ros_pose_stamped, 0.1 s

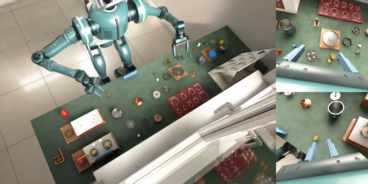R 407 -283 93, 41 36 -84, 66 -75 0, 35. L 407 429 124, 57 -5 -82, -8 -100 0, 110. Base. Camera 915 -411 1299, -29 28 -92, 52 85 9
right_pose: {position: {x: 0.4068, y: -0.2829, z: 0.0933}, orientation: {x: -0.897, y: -0.335, z: -0.268, w: 0.102}}
right_gripper: {position: 0.0347}
left_pose: {position: {x: 0.4068, y: 0.4294, z: 0.1243}, orientation: {x: 0.954, y: -0.038, z: 0.298, w: 0.014}}
left_gripper: {position: 0.1100}
base: {forward: 0.0000, left: 0.0000, turn_left: 0.000}

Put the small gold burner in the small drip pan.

right_pose: {position: {x: 0.3993, y: -0.2637, z: 0.0803}, orientation: {x: -0.872, y: -0.393, z: -0.265, w: 0.121}}
base: {forward: -0.0001, left: -0.0002, turn_left: 0.000}
